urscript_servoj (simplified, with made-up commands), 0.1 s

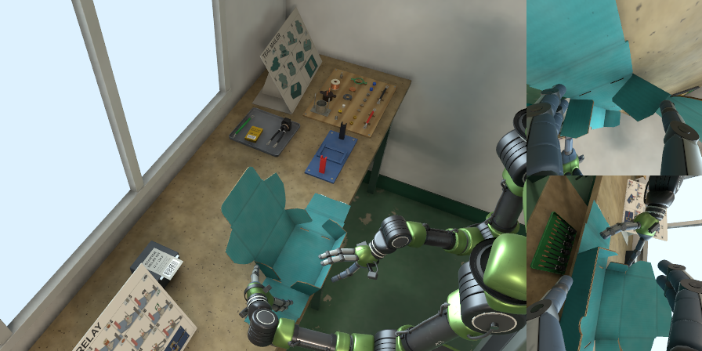R joints -35 -13 125 3 -82 -5, 456 64 914, 71 61 -35, 27 22 94, 120, tips 0 -69 146, 12 68 147, -12 68 147. L joints 17 14 85 68 -73 148, 599 179 865, 3 -73 -69, 90 -29 34, 126, tips 0 75 146, 12 -74 147, -12 -73 147. Torso joints 597. Base. Camera 249 864 2243, 32 -58 -75, -88 -48 0
right: servoj([-0.6099, -0.2235, 2.1778, 0.0539, -1.4356, -0.0859])
right: rq_move(13)
right: set_thumb([0.000, -0.069, 0.146])
right: set_index([0.012, 0.068, 0.147])
right: set_middle([-0.012, 0.068, 0.147])
left: servoj([0.3037, 0.2377, 1.4786, 1.1886, -1.2654, 2.5771])
left: rq_move(0)
left: set_thumb([0.000, 0.075, 0.146])
left: set_index([0.012, -0.074, 0.147])
left: set_middle([-0.012, -0.073, 0.147])
set_torso([0.597])
set_base([0.000, 0.000, 0.0000])

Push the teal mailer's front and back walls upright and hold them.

right: rq_move(14)
right: set_index([0.012, 0.067, 0.147])
right: set_middle([-0.012, 0.067, 0.147])
left: servoj([0.2843, 0.2661, 1.3861, 1.1674, -1.2272, 2.7361])
set_base([0.000, 0.000, -0.0001])
